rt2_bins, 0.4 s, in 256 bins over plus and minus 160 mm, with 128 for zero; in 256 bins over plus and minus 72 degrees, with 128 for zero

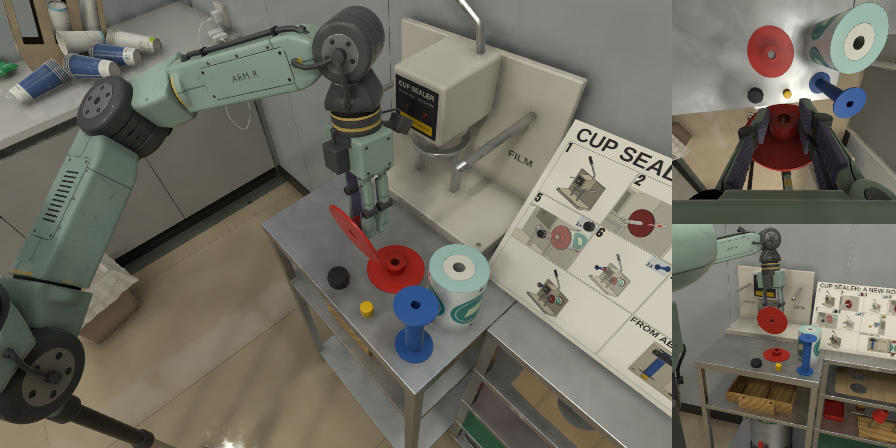R 716 -89 1003, -11 -14 -98, -2 -99 14, 37. Base. Camera 499 -416 1446, 30 59 -75, 81 -58 -13

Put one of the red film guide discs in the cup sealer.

0 127 110 144 130 146 130 200 128 128 128
